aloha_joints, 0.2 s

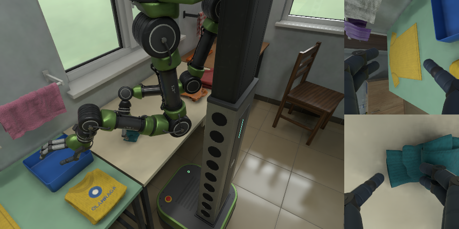R joints -50 13 83 30 -81 115, 363 175 193, 4 -10 -99, 40 -91 11, 56, tips 0 -37 146, 12 36 147, -12 36 147. L joints 58 -15 134 10 -96 2, 333 562 387, 57 69 -44, -14 -45 -88, 70, tips 0 44 146, 12 -44 147, -12 -43 147. Torso joints 658. Base. Camera -326 715 979, 46 -64 -62, -82 -57 -3
[1.018, -0.267, 2.347, 0.173, -1.672, 0.027, 0.56, 0.000, 0.044, 0.146, 0.012, -0.044, 0.147, -0.012, -0.043, 0.147, -0.865, 0.220, 1.444, 0.532, -1.405, 2.002, 0.44, 0.000, -0.037, 0.146, 0.012, 0.036, 0.147, -0.012, 0.036, 0.147, 0.658, 0.000, 0.000, 0.000]

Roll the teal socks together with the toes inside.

[1.018, -0.267, 2.347, 0.173, -1.672, 0.027, 0.56, 0.000, 0.044, 0.145, 0.012, -0.044, 0.147, -0.012, -0.044, 0.147, -0.851, 0.211, 1.414, 0.561, -1.368, 1.965, 0.44, 0.000, -0.037, 0.146, 0.012, 0.036, 0.147, -0.012, 0.035, 0.147, 0.658, 0.000, 0.000, 0.000]
